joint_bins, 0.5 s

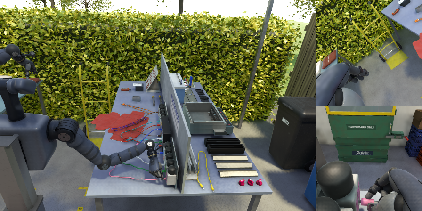R joints 10 26 70 77 -51 -98 125, 85 -760 74, -16 -55 -82, -96 28 0, 0, tips 6 45 120, 15 62 125, 6 45 63, -10 43 55, -22 42 51. L joints 129 33 -82 85 91 -99 52, 529 151 588, 0 -1 -100, -100 0 0, 96, tips 15 12 123, 21 -106 124, 4 -106 125, -13 -107 122, -28 -104 102. Torso joints 761. Base. Camera -889 -631 1081, 89 -7 -45, -6 -100 4

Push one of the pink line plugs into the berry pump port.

124 123 129 137 131 130 120 0 120 115 134 124 147 139 128 128 128 128 128 128 128 128 128 128 124 127 125 128 128 129 255 128 128 128 128 128 128 128 128 128 128 128 128 128 128 128 128 128 128 128
